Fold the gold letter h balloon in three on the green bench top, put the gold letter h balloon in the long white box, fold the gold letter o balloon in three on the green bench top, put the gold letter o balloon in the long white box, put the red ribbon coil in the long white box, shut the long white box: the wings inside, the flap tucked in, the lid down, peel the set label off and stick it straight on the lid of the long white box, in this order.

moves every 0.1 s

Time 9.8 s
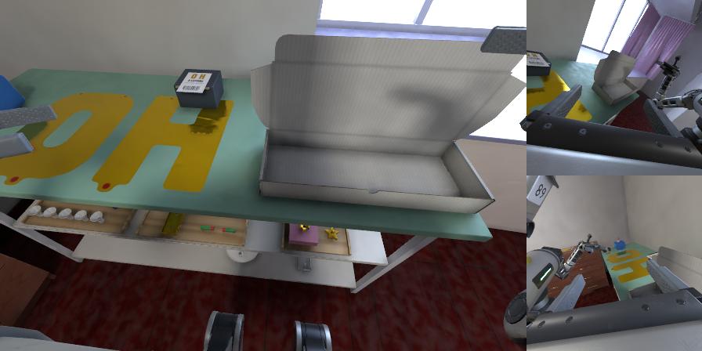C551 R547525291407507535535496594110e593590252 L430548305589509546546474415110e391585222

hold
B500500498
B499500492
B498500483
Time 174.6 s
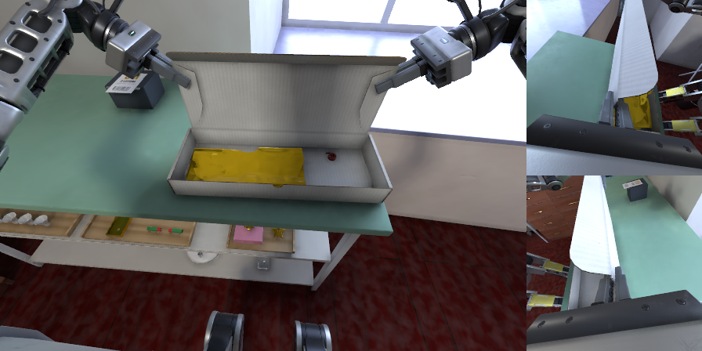C551 R556562352418557505506500600005e601550280 L462562359581557492490500401005e402554297

hold
hold
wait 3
R500500496500501500518 L500500496500499500519
R499500492500501500540 L499500491500498500540
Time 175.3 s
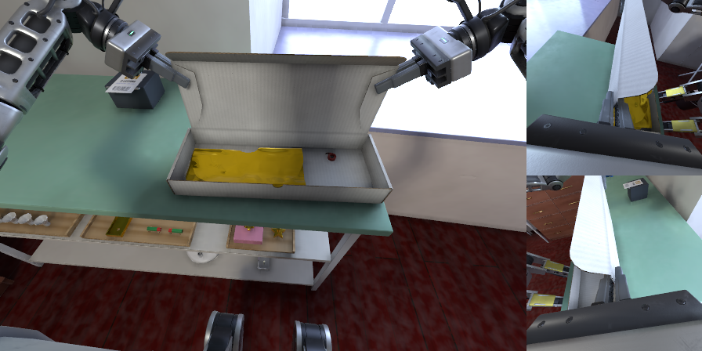C551 R556562352418557504505500600005e601550279 L462562358581557492490500401005e401554296

R500500490500501500537 L499500489500498500531
R500500490500501500531 L499500490500499500528
R500500490 L499500490500499500500
R503500491 L496500491
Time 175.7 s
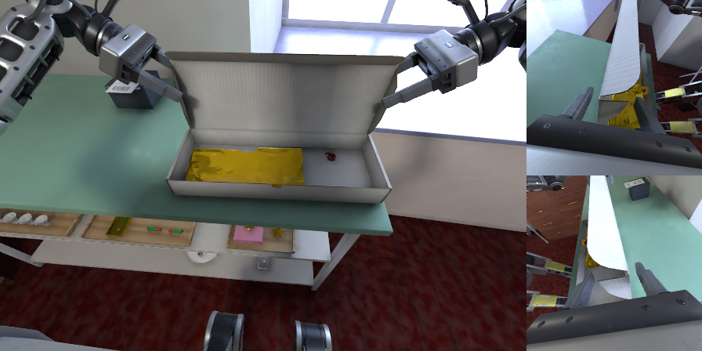C551 R556562347418557505507500600072e605552275 L461562353582558494493500400073e396556292

R519496494 L481496496
R535493497 L465494501499500500496
R539490498502500500500 L460495502
R534488500504500499492 L463500503500500500483
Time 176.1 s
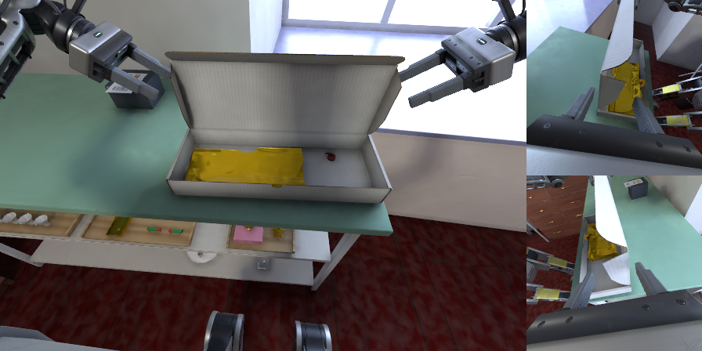C551 R568559345418557506507499600072e608550273 L449560353582557494493500400069e393553289

R517483503510500499500 L477508504501500501500
R500479505515500498485 L491516506500500502486
R493477506517501497500 L498520506
R492476506518501498494 L499521506500500501486
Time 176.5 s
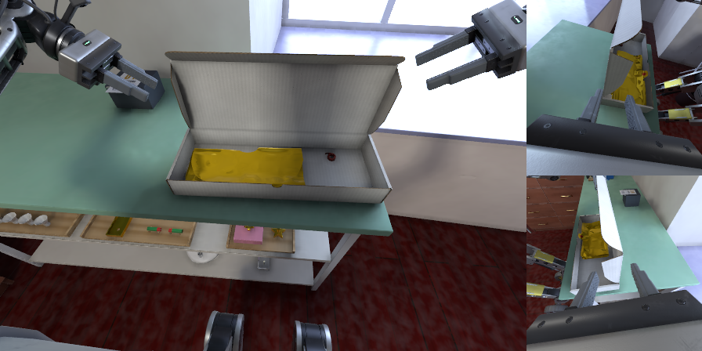C551 R571551347420557518507478597057e611547270 L442566355581558494493500400040e393554289

R492476506518500498500 L498521506500500502500
R491476507517500498494 L499520505500500502486
R491476507516501498500 L499519505
R490477506515502498495 L498519506500500501488
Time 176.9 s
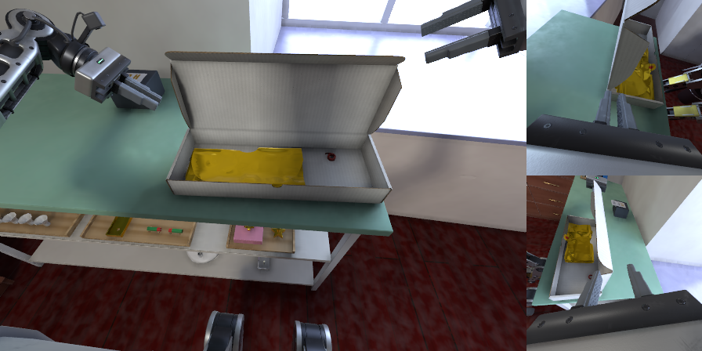C551 R568541349422554532506456590045e612547269 L442574357580560494493500400012e395556290

R487481506511503499500 L499517506
R484485506506504499500 L501516505501500501500
R479489506501506499500 L502514504
R475493506496507500503 L502512504500499501500
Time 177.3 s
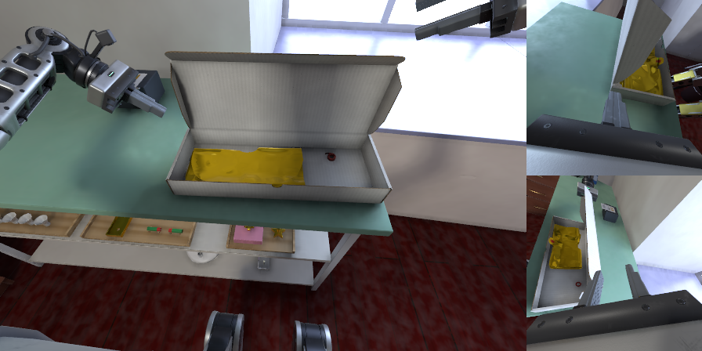C551 R560533352426551544510444582040e612546270 L442582360579561495493500400000e397558291

R471498507491509501500 L503510504
R469500507488510501500 L504509504
R468501506487511501500 L504509504
R468502506486511501503 L505509503
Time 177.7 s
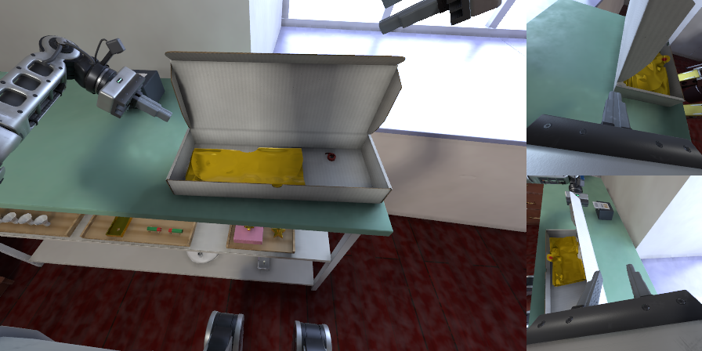C551 R547532356432558546524459588043e607542276 L443586362579561495494500400000e399559292

R468502506486511501500 L505508503
R468502507486511501500 L504508504
R468501506486511501500 L504508504
R467501506486511501503 L505508503
